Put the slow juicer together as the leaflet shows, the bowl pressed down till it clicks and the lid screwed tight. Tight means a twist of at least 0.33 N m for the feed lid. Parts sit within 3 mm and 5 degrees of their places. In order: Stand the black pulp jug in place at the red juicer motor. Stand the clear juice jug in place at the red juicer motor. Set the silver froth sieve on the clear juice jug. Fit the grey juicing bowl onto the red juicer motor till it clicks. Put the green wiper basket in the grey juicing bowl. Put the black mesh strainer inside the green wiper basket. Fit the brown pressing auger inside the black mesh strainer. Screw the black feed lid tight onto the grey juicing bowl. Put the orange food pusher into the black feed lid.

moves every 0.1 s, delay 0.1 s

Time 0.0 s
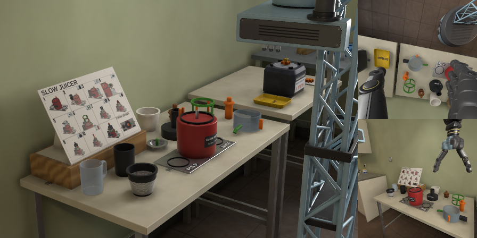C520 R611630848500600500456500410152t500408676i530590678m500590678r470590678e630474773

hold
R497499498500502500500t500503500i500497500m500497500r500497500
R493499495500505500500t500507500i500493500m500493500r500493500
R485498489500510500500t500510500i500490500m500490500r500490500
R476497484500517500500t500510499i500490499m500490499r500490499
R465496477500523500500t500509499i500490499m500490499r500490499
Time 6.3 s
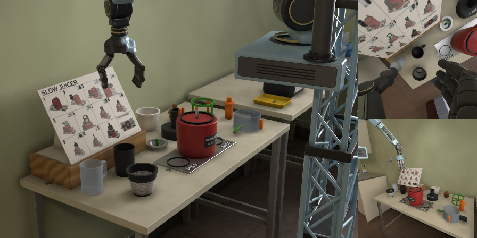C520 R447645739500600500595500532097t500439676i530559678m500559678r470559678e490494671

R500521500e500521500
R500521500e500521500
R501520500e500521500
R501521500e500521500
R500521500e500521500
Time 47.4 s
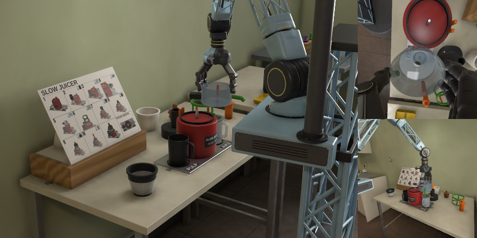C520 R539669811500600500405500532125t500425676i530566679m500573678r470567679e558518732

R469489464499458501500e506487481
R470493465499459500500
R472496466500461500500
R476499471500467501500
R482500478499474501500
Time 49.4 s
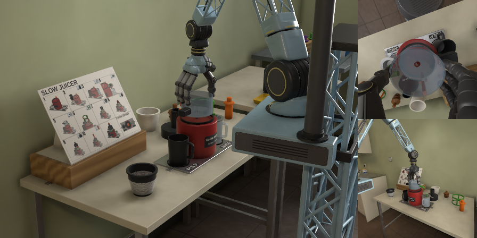C520 R520674788499600501418499443125t500425676i530566679m500573678r470567679e559514726

R500514499
R500508500
R500503500
hold
hold
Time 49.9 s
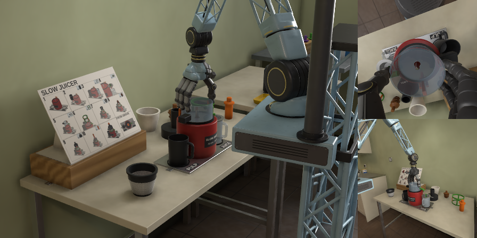C520 R520680788499600501418500443125t500425676i530566679m500573678r470567679e557517731

R500501500
R500503500
R500505500
R500508500
R501510500
R501513500t500542500m500475502r500480501
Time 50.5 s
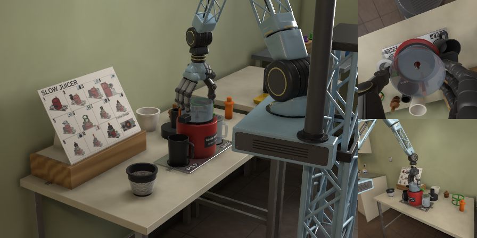C520 R520680788499600501418500443125t500425676i530566679m500573678r470567679e557517731

R500514500
R500515499
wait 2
R500512500
R500509500
R500505499
R500500499
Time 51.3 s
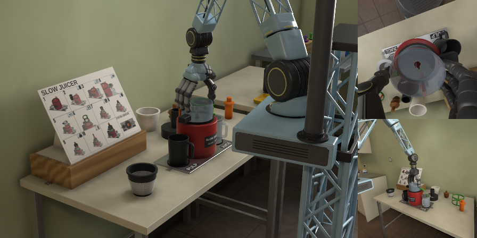C520 R520680788499600501418500443125t500426676i530567679m500573678r470568679e557517731

R500498499
R500496500
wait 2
R500497500t500521502i500491501m500487502r500490501
R500498499t500501500i500499500m500500501r500500501
Rt500499500i500501500m500501500r500501500
hold
Rt500500501i500501500m500501500r500501500
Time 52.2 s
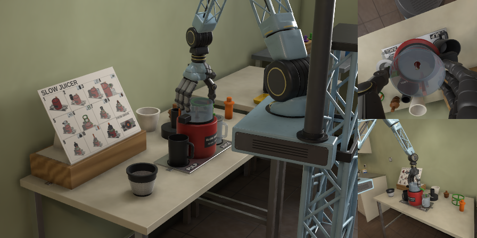C520 R520680788498600501418499443129t500423676i530568679m500575678r470569679e557517731

R500499500i500501500
Rt500496500i500506500m500505500r500505500
Rt500493500i500510500m500507500r500509500
Ri500509499m500505500r500508499
Rt500498500i500506499m500501500
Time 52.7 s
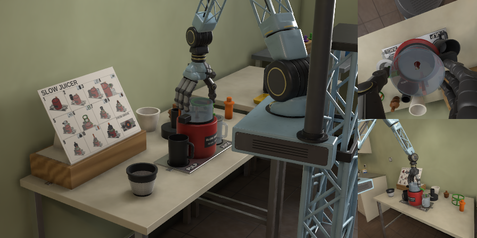C520 R520680788499600501418499443138t500419676i530574679m500580678r470574679e557517731

R500499500t500501500m500498500r500502499
R500495500t500502500
R500489500m500498500
R501483499
R501479499
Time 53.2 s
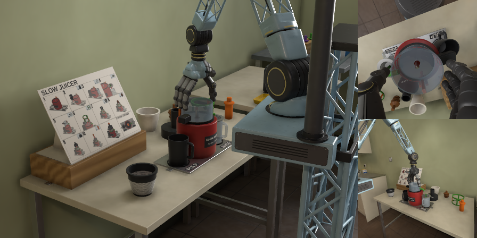C520 R520676788499600501418499443138t500418676i530579678m500580678r470579678e559514728

R500481500
R500486500
R499493500
hold
R500500500
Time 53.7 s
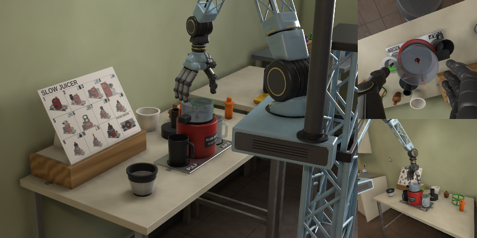C520 R520669788499600501418499443138t500418676i530579678m500579678r470579678e561512724

hold
hold
hold
B502500496
B507500485
B515500469
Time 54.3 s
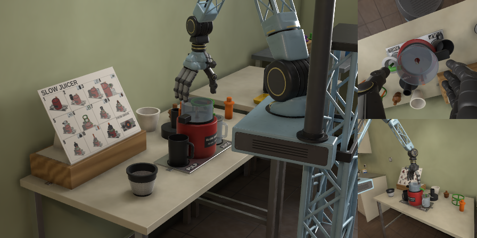C520 R521669788499600501418499443138t500418676i530579678m500579678r470579678e561512724

R500501502 B523499455
B528499444
R501500501 B531498438
B531498436
B530498440
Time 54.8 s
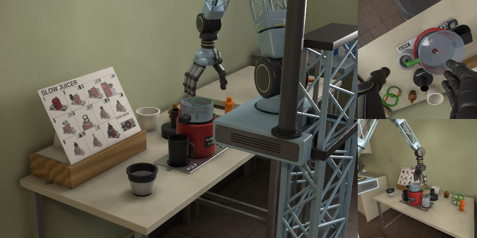C520 R533669808499600501409499458138t500418676i530579678m500579678r470579678e562512737

B526499449
B520499460
B513499474
B505500489
R498500499
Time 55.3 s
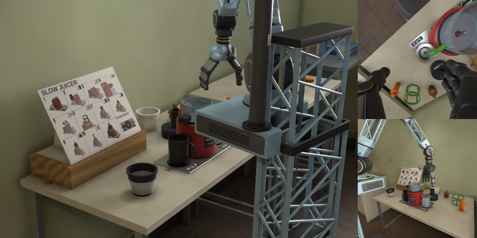C520 R549669825499600501403499475138t500418676i530579678m500579678r470579678e565512751

hold
hold
hold
hold
hold
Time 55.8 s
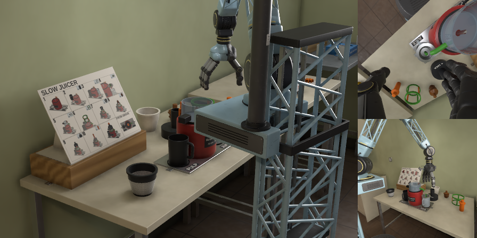C520 R548669825499600501403499474138t500418676i530579678m500579678r470579678e565512751

hold
R499502505t500502500i500499500m500499500r500499500
R497505511t500504501i500498501r500498501
R495510522500499500500t500501500i500499500r500499500
R493514531
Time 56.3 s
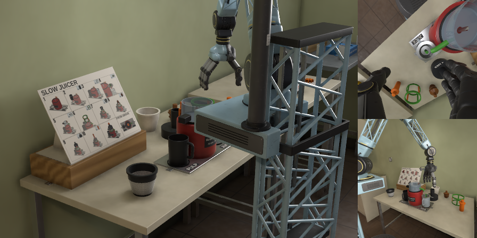C520 R547670828499600501403499474135t500420676i530578678m500578678r470578678e564513753

R491519542500499500500
R489523549500499500500
R488525554500499500500
R487526556500498500500
R487526557501498500500
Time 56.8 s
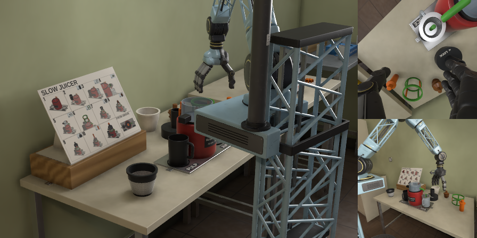C520 R542682853499600500404499472135t500419676i530578678m500578678r470578678e561528772

R487526557
R487526557501499500500
R487526557501498500500
R488525555
R489523551501499500500
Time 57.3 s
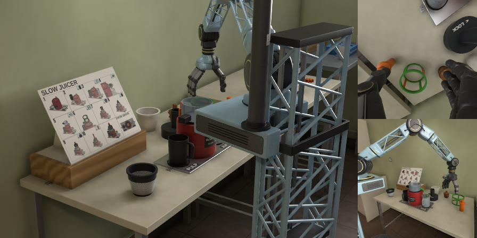C520 R535696884500600499405500469135t500419676i530578678m500578678r470578678e557553793

R490520544501499500500
R492518537
R495512526502499500500
R497507516
R498503507
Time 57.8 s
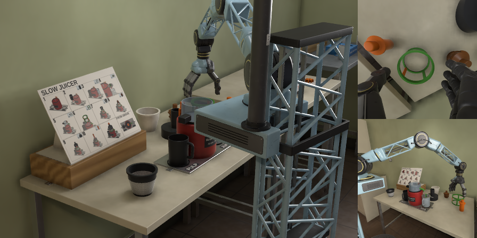C520 R530705904500600499405500468135t500419676i530578678m500578678r470578678e553580806

hold
hold
R500499500
hold
R500504500
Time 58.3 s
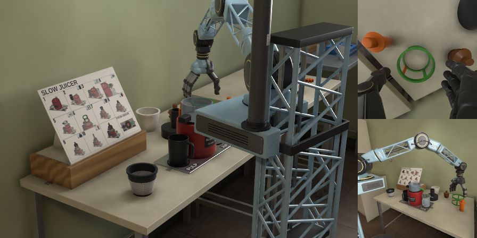C520 R530706905500600500405500468135t500419676i530578678m500578678r470578678e553580806

R501508500
R502515500
R502520500t500501500i500499500m500499500r500499500
R501519499t500504500i500495500m500495500r500495500
R500513499t500508500i500492500m500492500r500492500
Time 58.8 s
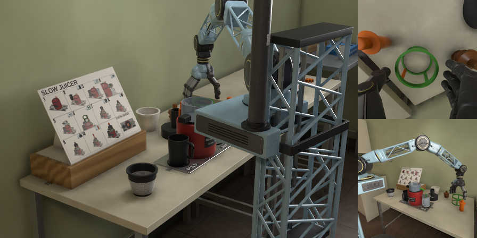C520 R531714904500600500405500468133t500421676i530576678m500577678r470576678e553586808

R500505500t500510500i500490500m500490500r500490500
R500502500t500509500i500489500m500489500r500489500
Rt500507500i500495500m500495500r500495500
Rt500495500i500495500m500501500r500495500
Rt500497500i500499500m500498500r500499500
Rt500501501i500498501m500495501r500498501
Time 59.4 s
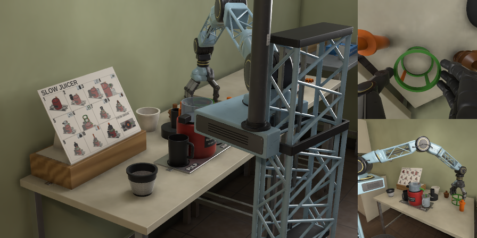C520 R531715905500600500405500468119t500427676i530564678m500569678r470564678e553586808

Rt500511501i500494501m500491501r500494501
R500499499t500512501i500493500m500491500r500493500
R500496498i500494500r500494500
R500492496t500511501i500495500m500489501r500495500
R499485489i500496500m500490501e497480493
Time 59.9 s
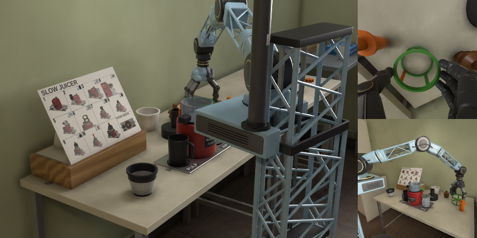C520 R531715904500600500405500468114t500429676i530560678m500566678r470560678e553584807

R498478482e496468488
R497470471
R496465463
R495462456
R494462452
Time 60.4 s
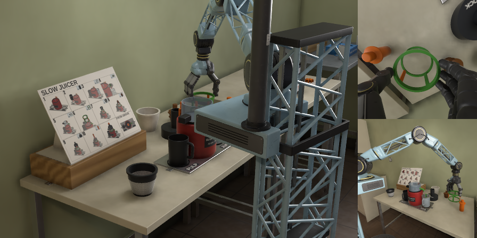C520 R530700890500600501405500468114t500429676i530560678m500566678r470560678e552560797

R495462450499501500500
R495462450
R495461450
R494462449
R495462449
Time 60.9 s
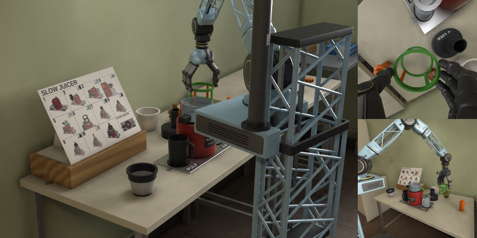C520 R527680863500600501405500468114t500429676i530560678m500566678r470560678e553533776

R495462450
R494462450
R494463450
R495467448
R495473446498501500500
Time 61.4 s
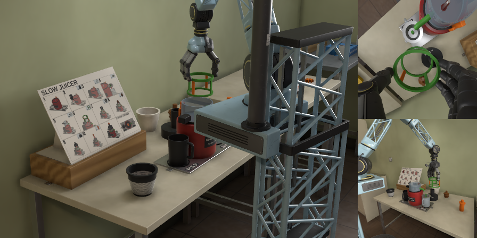C520 R524662838500600501405500468114t500429676i530560678m500566678r470560678e555517756

R494480444
R494486443
R494493442
R494497443
R495499451
